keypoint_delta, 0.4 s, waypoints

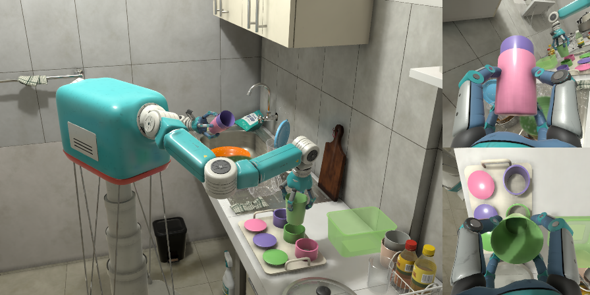R 249 753 1300, -3 98 21, 84 14 -52, 64, tips 0 -38 123, 39 0 123, 0 40 123, -38 0 123. L -22 679 1846, 82 -18 -54, -57 -25 -78, 65, tips 0 41 123, 40 0 123, 0 -38 123, -37 0 123. Base. Camera 921, 0 39 92, 100 0 0

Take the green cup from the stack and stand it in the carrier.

R501551514515502493489497509t500514496i481498496m500480495r519499495 L500500500509504512492497489t500486497i481499495m498519495r518499495 B500500500
